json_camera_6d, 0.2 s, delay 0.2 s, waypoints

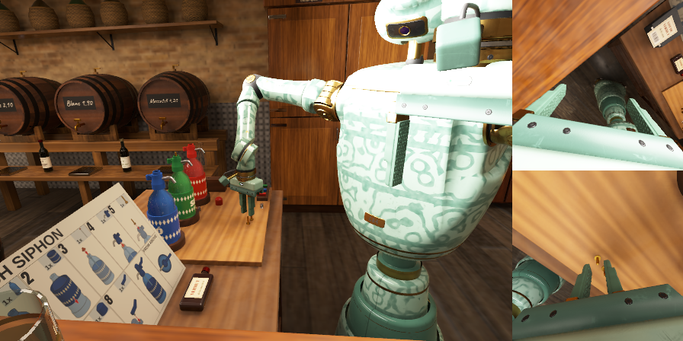R -29 138 1016, 4 94 33, -76 -19 62, 24. L 195 20 296, 3 95 32, -56 -25 79, 110. Base. Camera 531, -4 -94 -33
{"right": {"position": [-0.029, 0.138, 1.016], "rotation": [-0.645, 0.274, -0.713, -0.763, -0.188, 0.618], "gripper": 0.024}, "left": {"position": [0.195, 0.020, 0.296], "rotation": [-0.828, 0.208, -0.521, -0.560, -0.249, 0.790], "gripper": 0.110}, "base": [0.000, 0.000, 0.000]}

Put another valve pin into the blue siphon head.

{"right": {"position": [-0.029, 0.152, 1.020], "rotation": [-0.648, 0.270, -0.712, -0.761, -0.188, 0.621], "gripper": 0.024}, "left": {"position": [0.195, 0.020, 0.296], "rotation": [-0.827, 0.212, -0.520, -0.560, -0.251, 0.789], "gripper": 0.110}, "base": [0.000, 0.000, 0.000]}
